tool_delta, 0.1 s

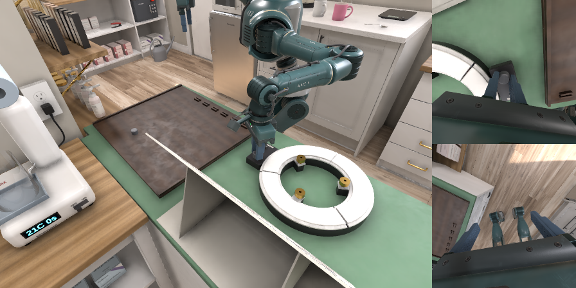R -154 325 1252, 0 100 0, 11 0 99, 110. L 98 513 551, -1 100 -1, -24 0 97, 23. Base. Camera 559, -3 65 76, 100 5 0

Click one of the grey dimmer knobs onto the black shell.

R500500500 L500500507500500500477 B500500500
